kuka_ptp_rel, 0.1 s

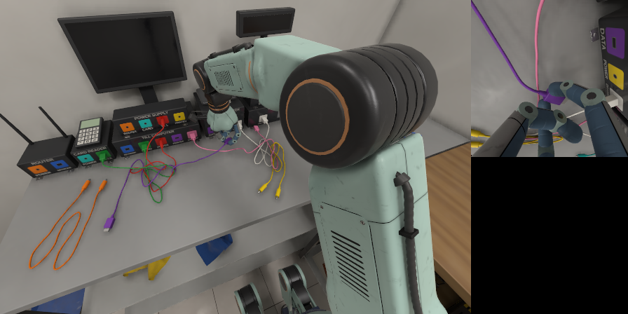R joints -9 17 81 -12 65 66, 556 40 55, 9 -14 -99, 60 -79 16, 22, tips 0 29 102, 14 -1 144, -14 0 145. Torso joints 48. Base. Head -21 47. Camera 90 182 490, 64 -24 -73, -35 -94 0

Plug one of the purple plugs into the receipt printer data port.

PTP_REL {A1 -0.27, A2 -0.13, A3 0.50, A4 0.16, A5 -1.56, A6 -6.43}
GRIP(6.7)
